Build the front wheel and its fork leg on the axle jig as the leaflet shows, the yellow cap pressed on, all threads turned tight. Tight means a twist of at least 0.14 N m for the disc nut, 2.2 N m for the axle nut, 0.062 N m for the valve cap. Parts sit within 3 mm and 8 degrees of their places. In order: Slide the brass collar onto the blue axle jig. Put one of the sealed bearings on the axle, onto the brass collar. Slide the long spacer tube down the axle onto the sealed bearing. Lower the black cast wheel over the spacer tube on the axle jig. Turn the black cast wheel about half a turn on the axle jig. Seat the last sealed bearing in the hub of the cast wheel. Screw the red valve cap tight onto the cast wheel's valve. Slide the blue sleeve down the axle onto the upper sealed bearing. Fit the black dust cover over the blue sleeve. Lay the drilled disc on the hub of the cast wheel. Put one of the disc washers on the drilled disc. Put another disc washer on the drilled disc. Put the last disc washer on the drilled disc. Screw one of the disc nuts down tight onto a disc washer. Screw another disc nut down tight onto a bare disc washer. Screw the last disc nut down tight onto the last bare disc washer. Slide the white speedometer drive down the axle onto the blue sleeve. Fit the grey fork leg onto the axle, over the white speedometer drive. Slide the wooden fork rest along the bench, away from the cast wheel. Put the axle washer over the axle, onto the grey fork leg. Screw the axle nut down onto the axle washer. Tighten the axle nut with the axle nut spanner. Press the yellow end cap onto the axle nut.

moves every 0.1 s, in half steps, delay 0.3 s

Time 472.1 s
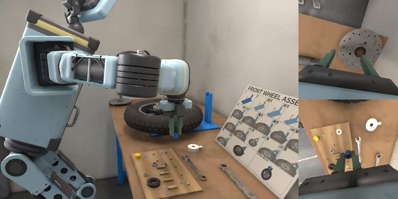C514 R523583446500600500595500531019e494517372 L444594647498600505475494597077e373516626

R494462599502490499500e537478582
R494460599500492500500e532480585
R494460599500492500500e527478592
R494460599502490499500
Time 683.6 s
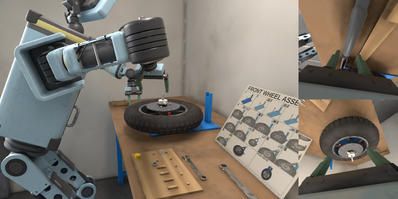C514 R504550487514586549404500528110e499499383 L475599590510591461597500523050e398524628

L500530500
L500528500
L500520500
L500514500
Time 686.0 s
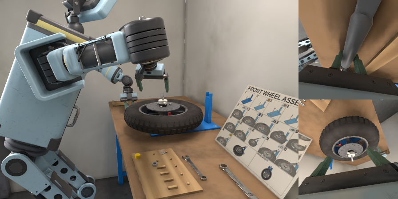C514 R504550487514586549404500528110e499499383 L465610593509591460597500523033e393525628

L456472515
L464460510
L478442505
L490424503
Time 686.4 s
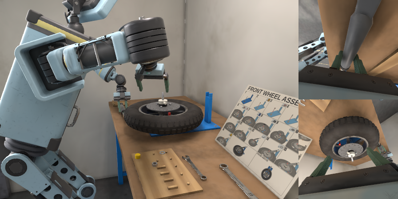C514 R504550487514586549404500528110e499499383 L453608596509591460597500523033e382521628

L497412499
L499410498
L503412496
L508416494498496501500
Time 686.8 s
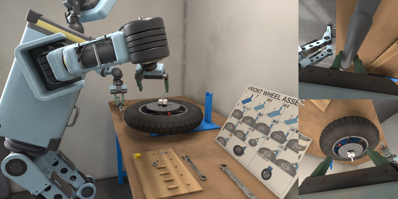C514 R504550487514586549404500528110e499499383 L449595598509591461597500523033e373516626

L527432483498488501500
L547450473499480503500
L565466461499474503500
L578476456497468504500
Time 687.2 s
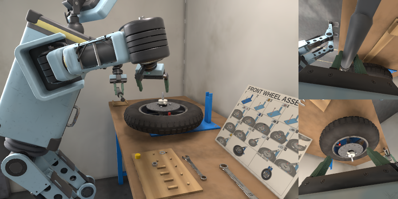C514 R504550487514586549404500528110e499499383 L450577597509591461597501525033e369512625

L584478453496466502500
L584478453496466502500e580514510
L581478452496466502500
L581476452496468502500
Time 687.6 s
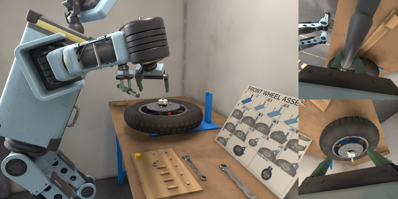C514 R504550487514586549404500528110e499499383 L465571588515592463589504546033e379516627

L581478452495468503500
L582478454495466503500
L579478453496466502500
L579478453496466502500
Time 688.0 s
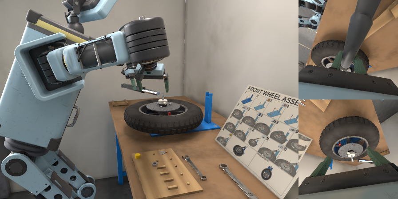C514 R504550487514586549404500528110e499499383 L484568577523591466573507568033e398519628

L581476452496466500500e587498472
L582476454496466500500e583492469
L580478455496468500500e580492464
L578478456496468500500e579494458
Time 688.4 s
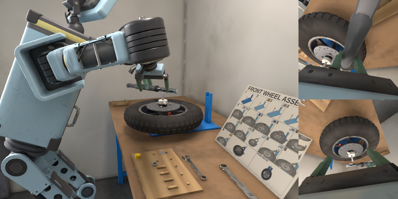C514 R504550487514586549404500528110e499499383 L502564567529591471552510585033e418521625

L580474455496466500500e576490455
L580478455496466500500e575490449
L580478455495466498500e570490444
L580474455495466498500e567486439
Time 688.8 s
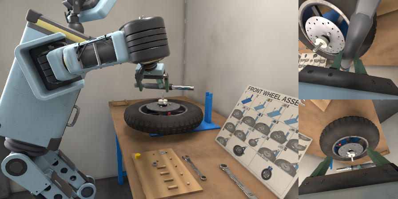C514 R504550487514586549404500528110e499498383 L520561557535591477528513595033e437520617

L580478455495466498500e566486433
L578480456496466497500e562486429
L573484459496470497500e554488431
L564490466496474497500e543492436
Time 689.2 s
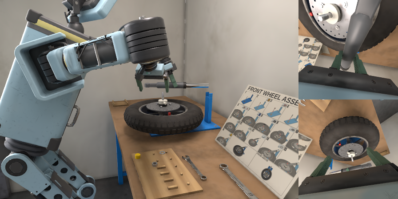C514 R504550487514586549404500528110e499499383 L538557547539591484501517599033e453517604

L542498480498482496500e528498455
L522498490498490496500e515500476
L506500499499496498500e505502493
Le502498499
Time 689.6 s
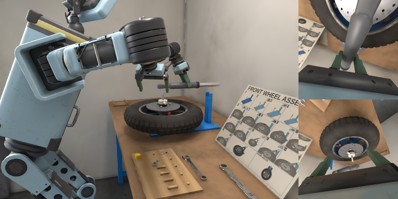C514 R504550487514586549404500528110e499499383 L553556538542590491479520596033e466516589

L498492501
hold
hold
hold
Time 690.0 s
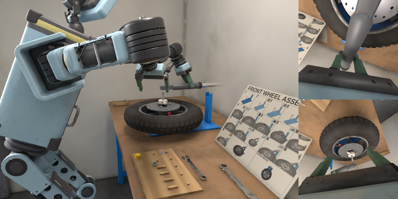C514 R504550487514586549404500528110e499499383 L555557537543590492476520595033e467516585

hold
hold
hold
L497492499
L497490499
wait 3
